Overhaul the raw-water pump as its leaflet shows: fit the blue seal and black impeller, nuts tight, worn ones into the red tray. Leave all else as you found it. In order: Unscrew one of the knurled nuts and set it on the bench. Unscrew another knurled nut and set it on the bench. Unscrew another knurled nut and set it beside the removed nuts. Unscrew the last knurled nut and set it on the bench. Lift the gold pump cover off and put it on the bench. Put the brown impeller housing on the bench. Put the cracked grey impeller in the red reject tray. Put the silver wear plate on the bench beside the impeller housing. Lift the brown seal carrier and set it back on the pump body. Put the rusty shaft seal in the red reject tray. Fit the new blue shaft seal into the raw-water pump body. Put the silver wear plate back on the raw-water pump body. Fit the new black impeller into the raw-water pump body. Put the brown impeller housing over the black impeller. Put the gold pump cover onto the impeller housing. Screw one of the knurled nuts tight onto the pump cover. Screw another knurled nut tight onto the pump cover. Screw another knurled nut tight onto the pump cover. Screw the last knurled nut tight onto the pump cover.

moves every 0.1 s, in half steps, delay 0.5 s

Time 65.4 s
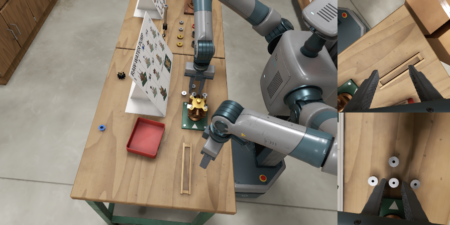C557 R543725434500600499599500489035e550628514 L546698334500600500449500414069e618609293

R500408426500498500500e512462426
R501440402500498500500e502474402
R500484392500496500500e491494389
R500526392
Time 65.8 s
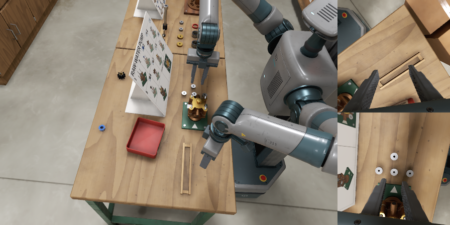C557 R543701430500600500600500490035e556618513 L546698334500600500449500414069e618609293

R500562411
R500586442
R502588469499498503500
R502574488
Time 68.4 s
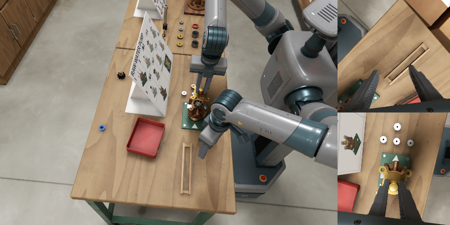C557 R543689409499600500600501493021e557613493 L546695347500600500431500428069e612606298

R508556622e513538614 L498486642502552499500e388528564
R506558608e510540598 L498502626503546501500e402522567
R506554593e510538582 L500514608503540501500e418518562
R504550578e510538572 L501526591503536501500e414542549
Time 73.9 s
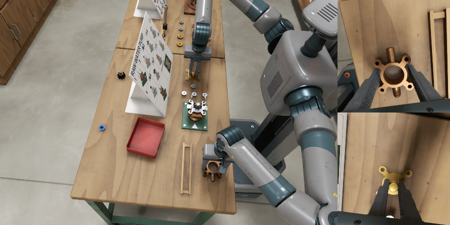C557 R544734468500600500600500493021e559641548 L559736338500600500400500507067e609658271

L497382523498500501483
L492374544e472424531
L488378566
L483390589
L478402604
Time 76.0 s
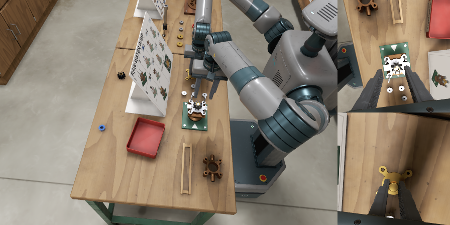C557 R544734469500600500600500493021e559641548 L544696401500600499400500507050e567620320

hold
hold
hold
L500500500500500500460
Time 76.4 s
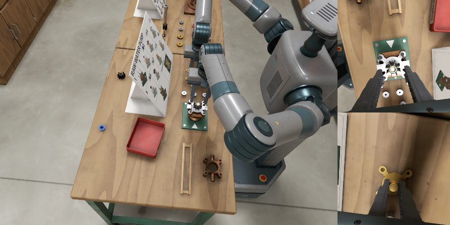C557 R543734469500600500600500493021e559641548 L543710403500600500400500506050e558635320

L500500500500500500460
L500500500500500500460
L500498500500500500490
L500498500500500500490
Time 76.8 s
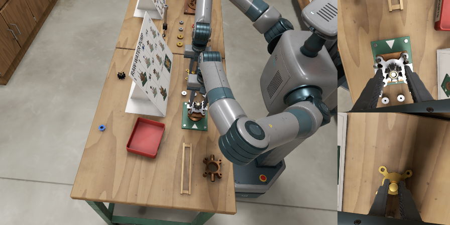C557 R543734469500600500600500493021e559641548 L543715403500600500400500506050e557637320

L500498500500500500490
hold
hold
hold
hold
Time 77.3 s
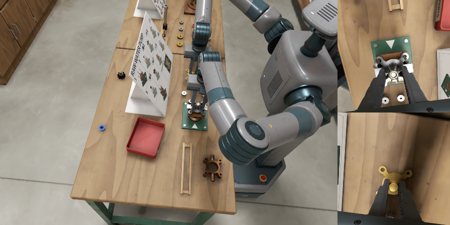C557 R544734469500600500600500493021e559641548 L543716403500600500400500506037e557637320

L500474500
L500448500
L500420500e517466499
L500406500e522462500
L496396495501502502500e529452501
L486390488500504500500e534448499
L462402470500506500500e533458491
L437422453500506500500e532466489
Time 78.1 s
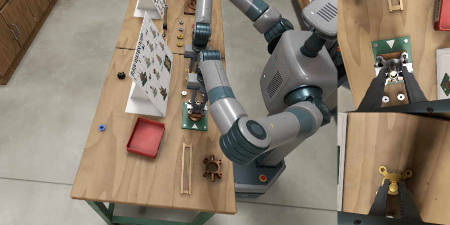C557 R544734469500600500600500493021e559641548 L543711403501600500400501506037e559633320

L415456436500506500500e521488483
L401484429498506501500e506512478
L397510424499508503500
L395528425499508503500
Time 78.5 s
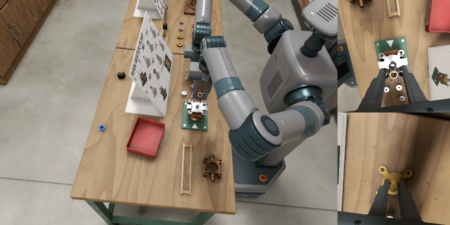C557 R544734469500600500600500493021e559641548 L541694402500600500400500508037e564625319

L397542424e489528489
L398550426499506503500e485528495
L398554427499506503500
L401558429499508503500
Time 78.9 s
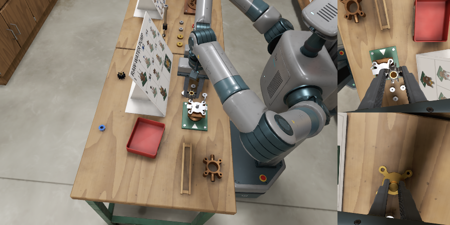C557 R544734469500600500600500493021e559641548 L527687392501600501401501512037e566626316

L404564431499506503500
L410572434499506503500
L421588444499506503500e470542512
L435598453499508503500e470544512
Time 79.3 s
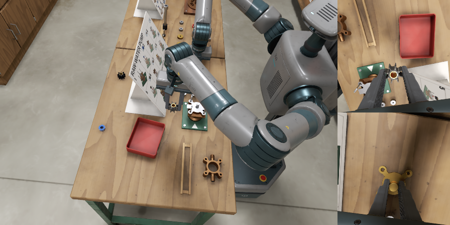C557 R543734469500600500600500493021e559641548 L510694379501600501401501515037e564631314

L455598469e475544508
L475586482499506503500e480540504
L491558493
L499530498
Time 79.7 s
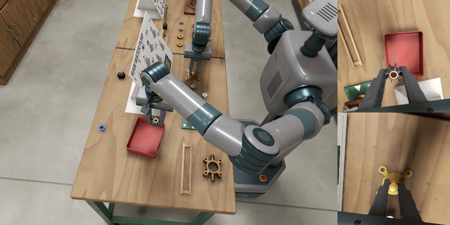C557 R543734469500600500600500493021e559641548 L494704367501600501402501519037e560638314

hold
hold
hold
hold
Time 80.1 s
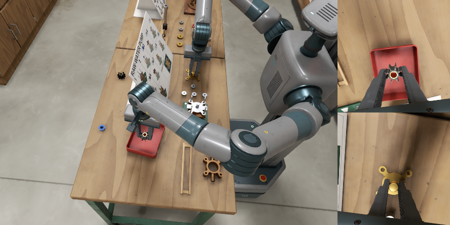C557 R543734469500600500600500493021e559641548 L487720362501600500403501523037e557644315

L501514502
L501530502e492508508
L502546499e491506510
L502548499e491506510
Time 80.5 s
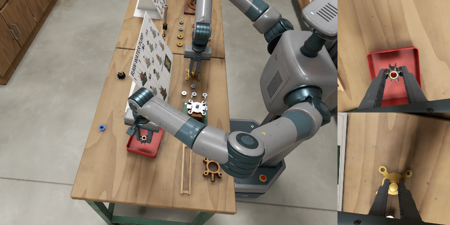C557 R543734469500600500600500493021e559641548 L486723362500600500403500523037e557644314

L502542499e493504509
L503534501e491504510
L503524501
L503514501
L503508501
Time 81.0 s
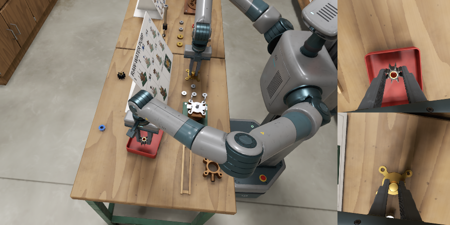C557 R543734469500600500600500493021e559641548 L486728362500600500403500523037e556645315

hold
hold
L503500501500502500511
hold
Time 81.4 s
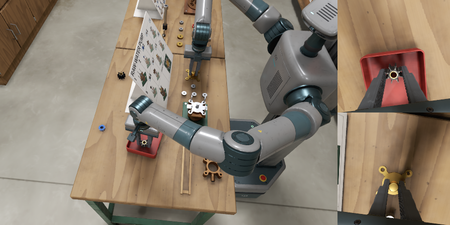C557 R543734469500600500600500493021e559641548 L486734362500600500403500523037e556645316

hold
hold
L502492499
L502470499
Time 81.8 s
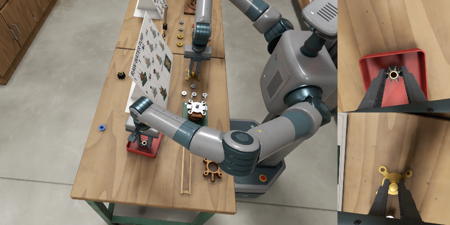C557 R544734469500600500600500493021e559641548 L486734362500600500403500524048e556645316

L503442501
L507408506500498500500
L515384511500496500540
L532374524500494500540
L550378536498492501540
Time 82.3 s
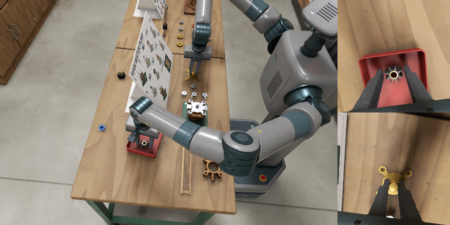C557 R544734469500600500600500493021e559641548 L487734362500600500403500524048e556645316

L570392549498492501517
L585406558499492498500
L593416563499494498500
L597424568499494498500
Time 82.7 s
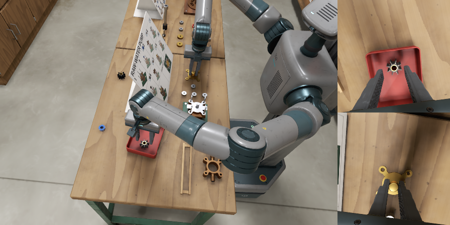C557 R543734469500600500600500493021e559641548 L488717363500600501402500522087e559637316

L603432572499494498500
L607442575502494499500e529454512
L609456576502492499500e522466510
L612470577501492497500e510482509
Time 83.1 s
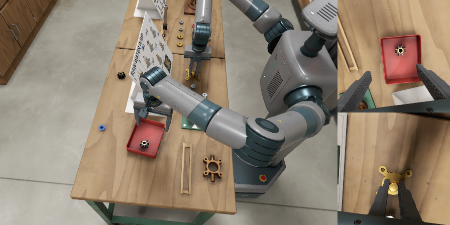C557 R543734469500600500600500493021e559641548 L499702371499600500402499518104e566625317

L615488578501492497500e493502509
L613506579501494497500e473526507
L603538572501494497500e450554505
L588568561501494497500e431586505
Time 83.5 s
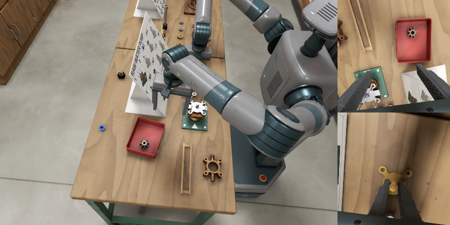C557 R544734469500600500600500493021e559641548 L517690384499600500401499514104e572616318

L560592540501494497500e432594502
L533602523e442588502
L515604511502496499500e457572501
L509600505502498499500e465564499
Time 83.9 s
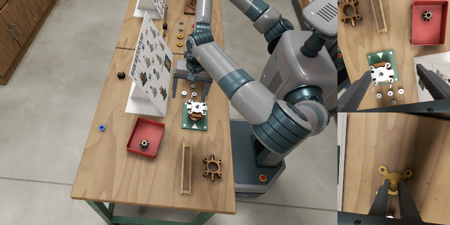C557 R544734469500600500600500493021e559641548 L535690397499600499400499510104e569618320

L505586502e471556499
L503566501e478546498
L502540499
hold
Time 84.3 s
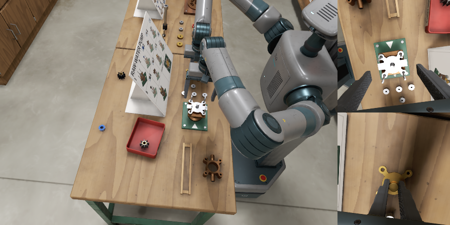C557 R544734469500600500600500493021e559641548 L543706403500600499400500507104e560631320

L502506499
hold
hold
L502498499500500500460
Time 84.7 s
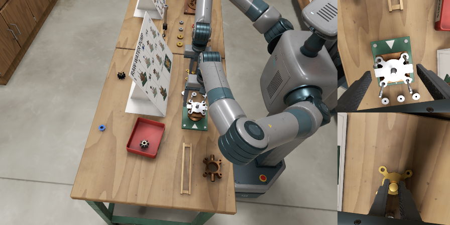C557 R543734469500600500600500493021e559641548 L543718403500600500400500506104e556639320

L502498499500500500460
L502498499500500500460
L502498499500500500490
L502498499500500500490
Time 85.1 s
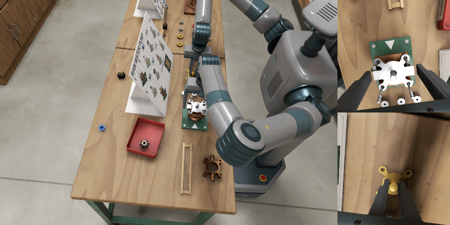C557 R543734469500600500600500493021e559641548 L543720403500600500400500507104e556639320

L502498499500500500490
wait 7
L502498499
hold
hold
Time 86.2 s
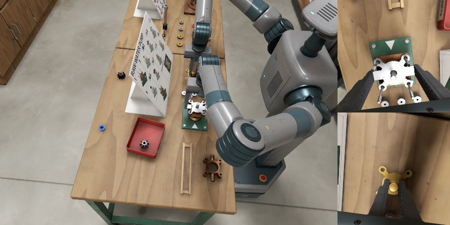C557 R544734469500600500600500493021e559641548 L543720403500600500400500507091e556639320

R502500499500500500512
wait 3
R502484499 L502484499e505486502
R502460499 L502458499e516466502
R502426495 L502428499e522454502
R503398486 L502406499e526450500
R502382469500500500536 L503392492e539434499
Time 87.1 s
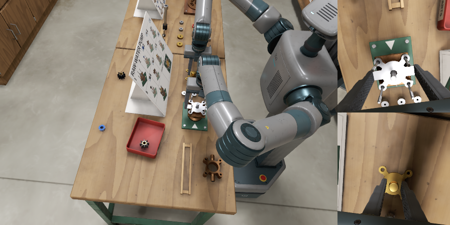C557 R543735469500600500600500493033e559641548 L543720403500600500400500507091e556639320

R500382448 L506384484e552424494
R502390426 L511388459
R500402407 L519404425
R501410393e482444404 L526434392e573502409
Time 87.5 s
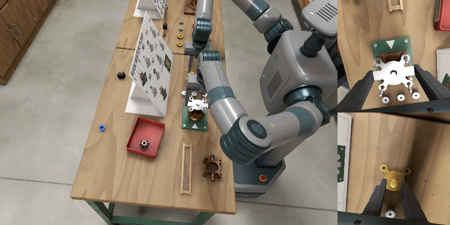C557 R543725468499600500600501493033e562635548 L543710403500600500400500507091e559633320

R501418387e482448395 L531468370e575528393
R501424383e484452390 L534500362e574550387
R500434381e483462386 L534522362e585552391
R501446376e483470381 L534544367e588554399
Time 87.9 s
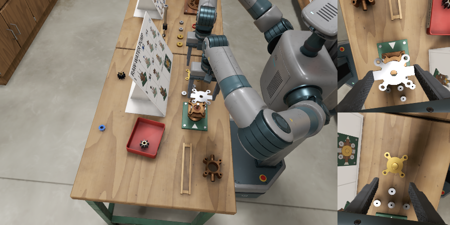C557 R543706458500600500600500493069e562625539 L544693397500600500400500507091e569622315

R501458372e483478375 L532560374
R500478370e481490371 L531572381
R499500368e481502371 L530580386
R498532382e478518384 L527590393e579586428
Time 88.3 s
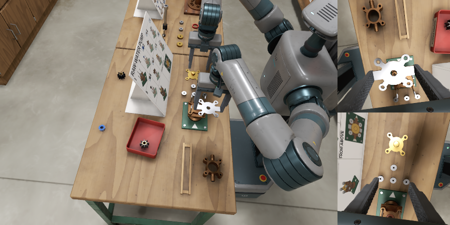C557 R543694438500600500600500493069e560616521 L549690375500600501400500507091e583628297

R499566405e473532405 L525600403e577580440
R500590437e470542432 L521610424e563576452
R502600469e469546461 L515616448e543564467
R502602490e469546478 L511608469e525544481
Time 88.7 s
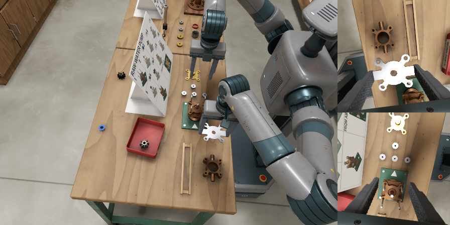C557 R543689414500600501600500493069e557613499 L555703352500600501400500507091e597641281

R502600499e472546486 L505584487
R503590501e476544488 L505554496
R503574501e480538489
R503552501e485528491 L503508501
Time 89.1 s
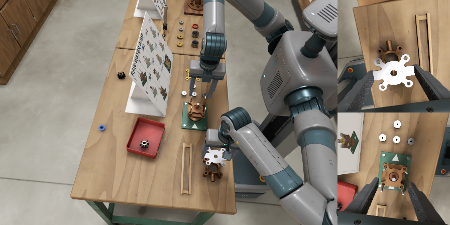C557 R543704403500600501600500493069e553619486 L558722339501600500400501507091e609654272

hold
hold
hold
hold
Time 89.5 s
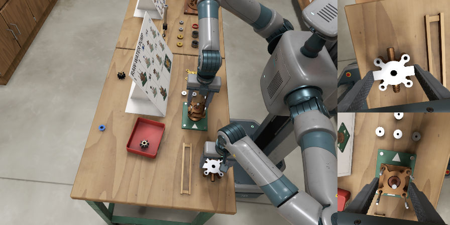C557 R543717403500600500600500493069e549625484 L558732338500600500400500507091e610658271

hold
R501498502500500500460
R501498502500500500460
R503498501500500500460
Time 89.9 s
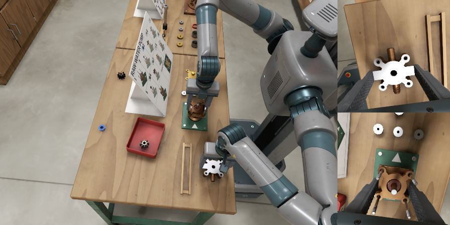C557 R543721402500600500600500493069e548627483 L558732338500600500400500507091e610658271

R503500501500500500490
R503498503500500500490
R503498503500500500490
hold
L503500501
R501498502
